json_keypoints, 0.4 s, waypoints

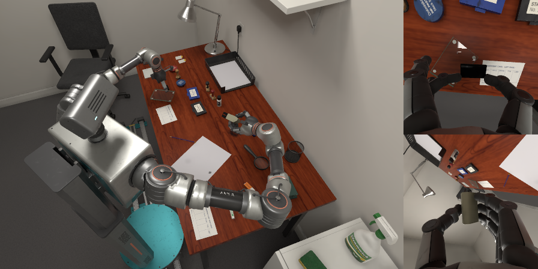R 590 -225 257, 25 85 -46, -82 -6 -56, 25, tips 0 -23 145, 23 15 146, 0 19 145, -23 19 146. L 669 363 116, 12 -7 -99, -51 -86 0, 39, tips 0 33 130, 23 -79 145, 0 -24 130, -23 -78 145. Base. Camera -122 -633 1203, 46 41 -79, 62 -79 -5
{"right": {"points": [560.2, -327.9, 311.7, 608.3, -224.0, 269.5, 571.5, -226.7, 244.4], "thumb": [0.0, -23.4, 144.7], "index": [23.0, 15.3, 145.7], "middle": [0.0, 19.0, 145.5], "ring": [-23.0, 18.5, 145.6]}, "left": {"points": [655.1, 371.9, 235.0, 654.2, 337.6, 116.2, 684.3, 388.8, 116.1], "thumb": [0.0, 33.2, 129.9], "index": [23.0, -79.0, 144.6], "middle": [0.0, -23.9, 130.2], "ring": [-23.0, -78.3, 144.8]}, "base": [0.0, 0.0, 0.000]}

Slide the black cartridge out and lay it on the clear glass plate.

{"right": {"points": [560.2, -328.0, 311.7, 602.1, -224.5, 265.3, 577.7, -226.3, 248.6], "thumb": [0.0, 4.5, 132.7], "index": [23.0, 1.6, 140.5], "middle": [0.0, 2.9, 139.4], "ring": [-23.0, 2.5, 139.6]}, "left": {"points": [670.4, 430.0, 192.0, 673.8, 402.4, 73.2, 696.4, 440.9, 73.2], "thumb": [0.0, 20.5, 124.6], "index": [23.0, -78.6, 144.7], "middle": [0.0, -4.6, 120.7], "ring": [-23.0, -78.7, 144.6]}, "base": [-0.1, -0.1, -0.001]}
